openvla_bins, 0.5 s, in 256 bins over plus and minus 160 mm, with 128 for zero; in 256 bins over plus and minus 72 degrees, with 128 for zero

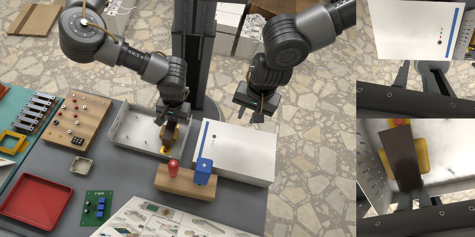R -17 13 875, -1 50 86, -96 -25 13, 12. L 207 -5 700, 0 50 86, -89 -39 22, 26. Base. Camera 794, 0 -51 -86

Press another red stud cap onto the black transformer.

128 137 143 128 128 128 0 128 128 128 128 128 128 60 128 128 128
